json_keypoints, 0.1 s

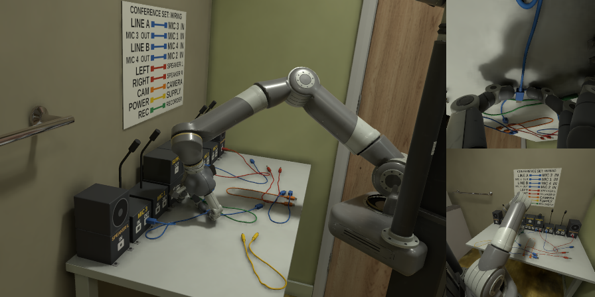R 432 412 10, 2 -34 -94, 100 0 2, 21, tips 0 -23 158, 30 123 159, 0 21 160, -30 125 157. Camera -430 1059 574, 74 -60 -30, -61 -79 7
{"arm": {"points": [429.4, 453.5, 122.6, 411.4, 412.3, 9.5, 451.9, 412.3, 10.3], "thumb": [0.0, -23.2, 158.2], "index": [30.3, 122.7, 158.9], "middle": [0.0, 20.6, 160.2], "ring": [-30.3, 124.7, 157.0]}}

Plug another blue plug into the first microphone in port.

{"arm": {"points": [429.9, 453.5, 122.1, 411.2, 412.2, 9.1, 451.8, 412.2, 9.7], "thumb": [0.0, -23.7, 158.2], "index": [30.3, 125.7, 155.9], "middle": [0.0, 21.1, 159.8], "ring": [-30.3, 124.7, 157.1]}}
